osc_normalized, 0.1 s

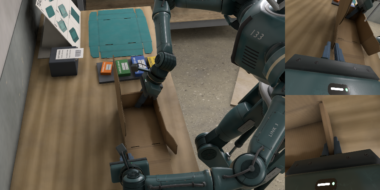R 484 -64 18, 50 1 -87, 4 -100 1, 9. L 554 228 47, 5 -89 -46, -100 -5 0, 14. Base. Camera 587 1024 970, -9 -76 -64, -99 12 -2

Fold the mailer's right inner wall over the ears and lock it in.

[0.000, 0.002, 0.001, 0.000, 0.000, 0.000, 1.00, 0.024, -0.042, -0.005, 0.007, 0.002, 0.000, 0.64, 0.000, 0.000, 0.000]
